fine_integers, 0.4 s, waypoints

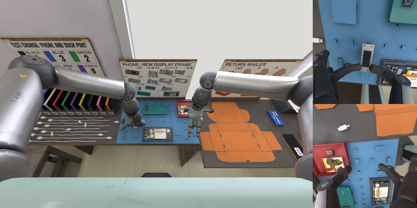R 475 -206 77, 0 1 -100, -100 1 0, 65, tips 0 -42 145, 23 103 129, 0 41 146, -23 103 129. L 458 132 32, 0 4 -100, 1 -100 -4, 16, tips 0 19 128, 23 -88 140, 0 -15 130, -23 -88 141. Base. Head 0 54. Camera 129 -1 724, 59 0 -81, 0 -100 0
47518,-20631,7704,-22095,22316,94,6539,0,-4237,14498,2303,10279,12891,0,4071,14649,-2303,10270,12884,45847,13227,3162,-31003,-92,-48,1565,0,1856,12847,2303,-8785,13961,0,-1479,13047,-2303,-8763,14084,0,0,0,-5,9410

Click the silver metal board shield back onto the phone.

47517,-20635,7711,-22131,22288,83,6586,0,-4227,14506,2303,10276,12892,0,4113,14659,-2303,10212,12955,41692,6030,3403,-31278,45,-3,80,0,1581,12711,2303,-8461,14189,0,-974,12788,-2303,-9228,13704,-3,-14,5,23,9405
